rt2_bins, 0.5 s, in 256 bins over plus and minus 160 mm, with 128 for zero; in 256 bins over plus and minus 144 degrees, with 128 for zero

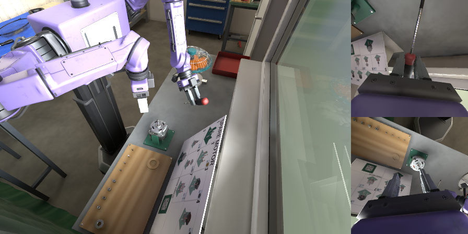R 408 -156 294, -1 0 -100, -62 79 0, 54. L 524 91 141, 57 -27 -78, 43 90 0, 27. Base. Camera 721 -513 755, -29 58 -76, 89 46 1

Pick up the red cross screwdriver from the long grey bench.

0 128 128 128 128 128 146 108 117 109 141 120 112 125 254 128 128 128
